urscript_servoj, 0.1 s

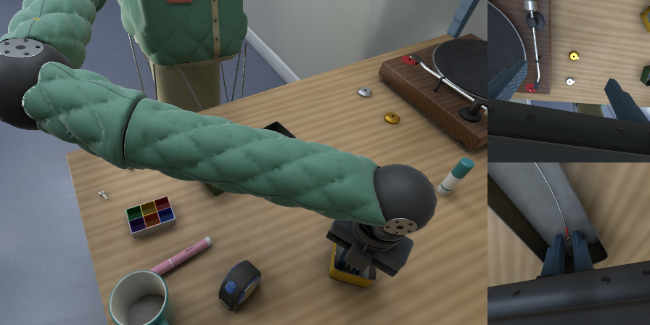R joints 97 13 -101 74 -82 83 -66, 894 86 17, 0 0 -100, 81 59 0, 13. L joints 139 66 -119 112 112 -98 42, 645 422 278, 0 0 -100, 0 -100 0, 110. Torso joints 465. Camera 1044 -185 576, -59 23 -78, 33 94 3
servoj([1.6849, 0.2271, -1.7557, 1.2912, -1.4272, 1.4417, -1.1510]) # right
rq_move(224) # right
servoj([2.4194, 1.1564, -2.0809, 1.9545, 1.9618, -1.7104, 0.7408]) # left
rq_move(0) # left
set_torso([0.465])

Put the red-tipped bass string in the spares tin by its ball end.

rq_move(212) # right
